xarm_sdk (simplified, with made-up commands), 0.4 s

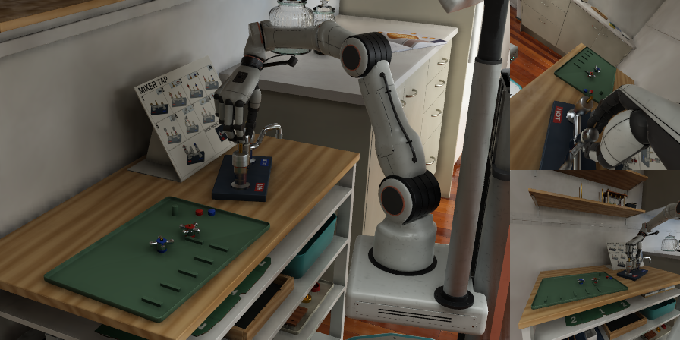R 531 -249 140, -1 0 -100, 34 94 0, 27, tips 21 39 177, 33 89 178, 10 86 178, -14 57 94, -31 55 85. Base. Camera 106 1601 857, 19 -90 -40, -98 -21 1
arm.set_servo_cartesian([531.2, -248.6, 139.7, -179.9, -0.9, 160.3])
arm.set_gripper_position(167)
arm.move_thumb(20.8, 39.4, 177.0)
arm.move_index(33.4, 89.0, 177.9)
arm.move_middle(9.5, 86.0, 178.3)
arm.move_ring(-13.8, 56.8, 93.8)
arm.move_little(-30.6, 55.5, 84.6)
base.move(0.0, 0.0, 0.0)

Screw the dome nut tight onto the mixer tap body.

arm.set_servo_cartesian([530.2, -250.0, 140.9, -179.7, -0.4, 123.5])
arm.set_gripper_position(41)
arm.move_thumb(23.0, 58.8, 172.7)
arm.move_index(32.6, 80.4, 175.9)
arm.move_middle(8.7, 78.4, 174.9)
arm.move_ring(-13.8, 56.8, 89.8)
arm.move_little(-29.6, 56.5, 80.6)
base.move(0.0, 0.1, 0.0)
